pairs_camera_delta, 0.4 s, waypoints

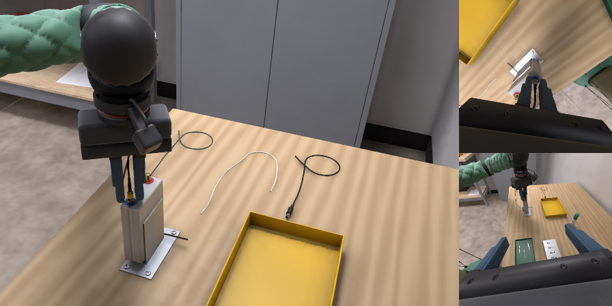R -246 127 248, 38 -3 92, 92 6 -38, 110. L -138 52 664, -6 83 55, -96 10 -25, 15. Camera 553, 6 -83 -55

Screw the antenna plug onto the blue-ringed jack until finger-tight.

R: position x=+0 y=+0 z=+0 rotation rx=+0.0 ry=+0.0 rz=-0.1 | L: position x=+0 y=+0 z=+0 rotation rx=+3.1 ry=-42.7 rz=-28.2
